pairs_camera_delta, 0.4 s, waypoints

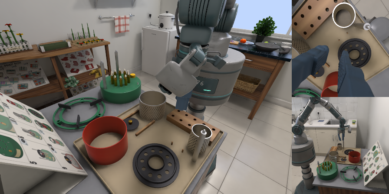R 104 23 430, -2 82 57, -21 55 -81, 24. Base. Camera 454, 2 -83 -56

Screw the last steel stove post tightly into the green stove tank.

position x=+65 y=+57 z=-39 rotation rx=+0.2 ry=-24.1 rz=-17.1 | base forward=+0 left=+0 turn_left=+0.0
